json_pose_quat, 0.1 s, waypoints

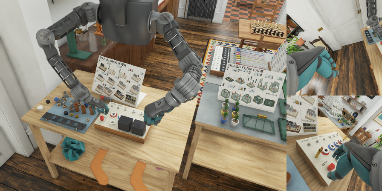R 363 -59 944, -3 0 -100, -35 94 1, 54, tips 14 12 124, 23 81 125, 6 82 125, -10 40 66. L 652 371 1290, 2 -5 -100, -49 87 -5, 4, tips 15 -33 124, 16 -61 125, 7 -43 74, -10 -40 66. Base. Camera 1247 519 1936, -74 -24 -63, -33 94 3
{"right": {"position": [0.363, -0.059, 0.944], "rotation": [0.013, 0.177, -0.984, -0.001], "gripper": 0.054, "thumb": [0.014, 0.012, 0.124], "index": [0.023, 0.081, 0.125], "middle": [0.006, 0.082, 0.125], "ring": [-0.010, 0.040, 0.066]}, "left": {"position": [0.652, 0.371, 1.290], "rotation": [0.002, -0.256, 0.966, -0.027], "gripper": 0.004, "thumb": [0.015, -0.033, 0.124], "index": [0.016, -0.061, 0.125], "middle": [0.007, -0.043, 0.074], "ring": [-0.010, -0.040, 0.066]}, "base": [0.000, 0.000, 0.000]}

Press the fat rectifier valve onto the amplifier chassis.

{"right": {"position": [0.350, -0.096, 0.962], "rotation": [0.016, 0.181, -0.983, 0.004], "thumb": [0.015, 0.012, 0.124]}, "left": {"position": [0.652, 0.371, 1.289], "rotation": [0.001, -0.256, 0.966, -0.026], "gripper": 0.006, "index": [0.015, -0.060, 0.125], "middle": [0.007, -0.044, 0.073]}, "base": [0.000, 0.000, -0.001]}
